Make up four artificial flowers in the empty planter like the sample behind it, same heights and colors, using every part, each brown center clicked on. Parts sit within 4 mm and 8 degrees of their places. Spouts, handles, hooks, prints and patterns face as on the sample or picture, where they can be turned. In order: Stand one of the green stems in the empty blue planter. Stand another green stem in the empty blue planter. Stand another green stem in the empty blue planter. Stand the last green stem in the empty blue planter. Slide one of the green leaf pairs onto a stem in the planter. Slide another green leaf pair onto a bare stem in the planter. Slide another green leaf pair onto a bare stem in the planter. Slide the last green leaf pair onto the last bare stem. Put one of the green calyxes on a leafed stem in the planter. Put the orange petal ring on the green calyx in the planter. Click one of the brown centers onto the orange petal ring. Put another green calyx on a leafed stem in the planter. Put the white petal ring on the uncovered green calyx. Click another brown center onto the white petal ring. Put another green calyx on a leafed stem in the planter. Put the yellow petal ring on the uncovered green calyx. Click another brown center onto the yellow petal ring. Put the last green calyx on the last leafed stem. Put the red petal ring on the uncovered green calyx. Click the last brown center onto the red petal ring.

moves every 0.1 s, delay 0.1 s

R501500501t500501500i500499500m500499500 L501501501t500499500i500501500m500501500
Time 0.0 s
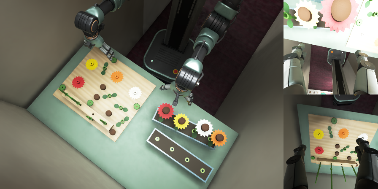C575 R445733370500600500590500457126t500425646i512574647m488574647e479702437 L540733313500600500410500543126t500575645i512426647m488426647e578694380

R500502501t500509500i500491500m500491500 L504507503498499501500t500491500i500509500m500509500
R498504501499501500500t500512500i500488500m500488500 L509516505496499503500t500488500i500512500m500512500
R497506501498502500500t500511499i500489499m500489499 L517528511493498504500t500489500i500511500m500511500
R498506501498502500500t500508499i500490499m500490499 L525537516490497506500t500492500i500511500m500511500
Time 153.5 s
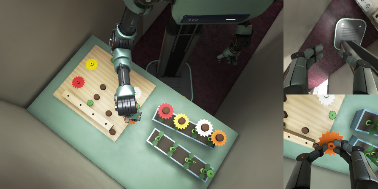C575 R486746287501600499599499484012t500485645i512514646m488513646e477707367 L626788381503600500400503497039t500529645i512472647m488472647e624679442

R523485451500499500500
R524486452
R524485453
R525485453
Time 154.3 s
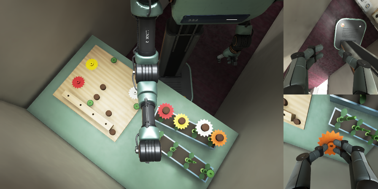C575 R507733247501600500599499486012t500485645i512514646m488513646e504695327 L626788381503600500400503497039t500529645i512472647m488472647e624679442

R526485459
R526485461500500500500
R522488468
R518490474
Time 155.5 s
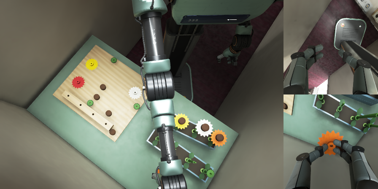C575 R522724224501600501599500487012t500485645i512514646m488513646e513665303 L626788381503600500400503497039t500529645i512472647m488472647e624679442

B505518500
B509534500
B512547500
B514554500
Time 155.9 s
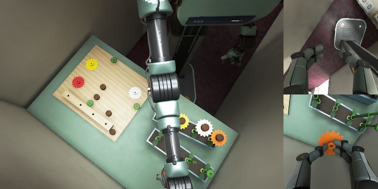C575 R530724222501600500599499487012t500485645i512514646m488513646e520666301 L634788379504600500400504497039t500529645i512472647m488472647e630679440

B514554500
B512547500
B509533500
B505518500
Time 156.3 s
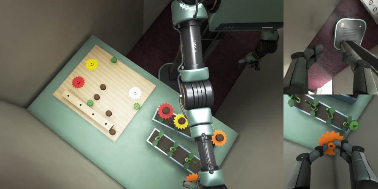C575 R555724217500600501599500487012t500485645i512514646m488513646e542665296 L658789374502600500400502497039t500529645i512472647m488472647e653679435

hold
hold
hold
hold
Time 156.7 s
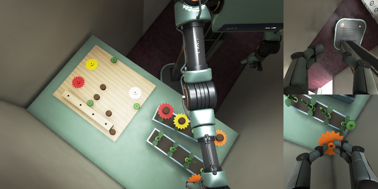C575 R555724217501600501599499487012t500485645i512514646m488513646e546666295 L658788373503600500400503497039t500529645i512472647m488472647e657679434

hold
hold
hold
hold
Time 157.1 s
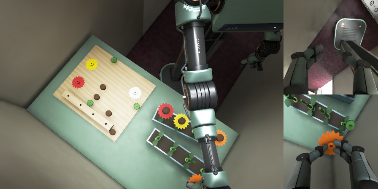C575 R556724216500600501599500487012t500485645i512514646m488513646e546666295 L659788373503600500400503497039t500529645i512472647m488472647e657679434

hold
hold
R508502502
R515503503
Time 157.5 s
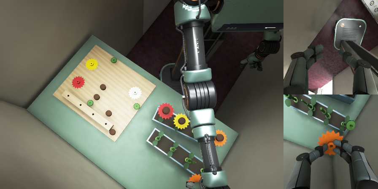C575 R556724216501600501599500487012t500485645i512514646m488513646e546665295 L659788373503600500400503497039t500529645i512472647m488472647e657679434

R519504505
R519504505
R516504504
R511503503
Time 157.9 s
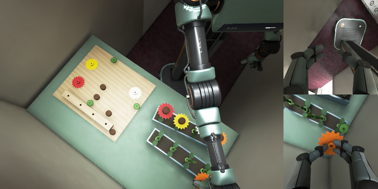C575 R564726218501600500599500487012t500485645i512514646m488513646e550666296 L659788373503600500400503497039t500529645i512472647m488472647e657679434

hold
hold
hold
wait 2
R499501502
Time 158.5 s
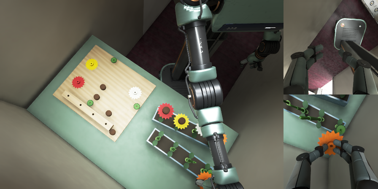C575 R565726218501600501599500487012t500485645i512514646m488513646e552666296 L659788373503600500400503497039t500529645i512472647m488472647e657679434

hold
hold
hold
hold
hold
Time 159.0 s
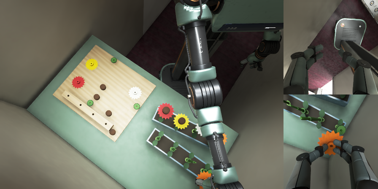C575 R565726219501600501599500487012t500485645i512514646m488513646e551667297 L659788373503600500400503497039t500529645i512472647m488472647e657679434

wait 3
R516509510499494500500
R530517518499489500500
R529516518
R517509510500497500500
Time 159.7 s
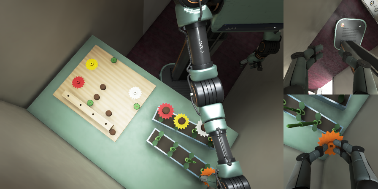C575 R573731223501600500600499496012t500485645i512514646m488513646e555672300 L659788373503600500400503497039t500529645i512472647m488472647e657679434

R506507504
R501508501
R500508500
R500508500
